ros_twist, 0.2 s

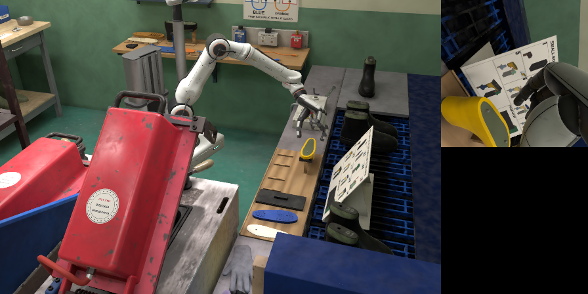R 604 313 876, 21 -61 -76, 94 33 0, 57, tips 21 12 177, 21 120 178, 9 61 105, -14 57 94, -31 56 85. Base. Camera 1408 -1386 1947, -53 67 -52, 79 61 -3

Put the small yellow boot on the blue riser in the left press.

twist: {linear: {x: 0.003, y: -0.001, z: -0.030}, angular: {x: 0.00, y: 0.00, z: 0.00}}
gripper: {position: 0.053}
thumb: {thumb_x: -0.002, thumb_y: 0.023, thumb_z: 0.000}
index: {index_x: 0.000, index_y: -0.016, index_z: 0.000}
middle: {middle_x: 0.000, middle_y: 0.000, middle_z: 0.000}
ring: {ring_x: 0.000, ring_y: 0.000, ring_z: 0.000}
little: {little_x: 0.000, little_y: 0.000, little_z: 0.000}
cmd_vel: {linear: {x: 0.000, y: 0.000}, angular: {z: 0.00}}
